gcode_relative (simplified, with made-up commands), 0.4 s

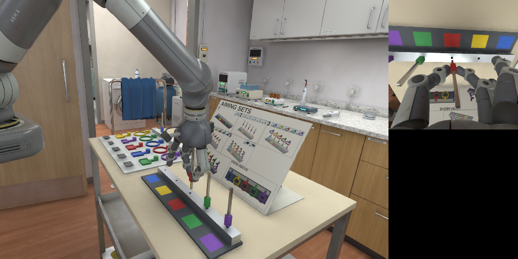R 446 -416 102, 7 5 -100, 27 96 6, 8, tips 0 -16 175, 30 95 176, 0 14 177, -30 102 174. Base. Camera -36 -833 431, 72 63 -29, 67 -74 5

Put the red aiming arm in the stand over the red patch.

G91 G1 X-3.0 Y0.4 Z-4.2 A0.2 B0.1 C0.0 S0.0
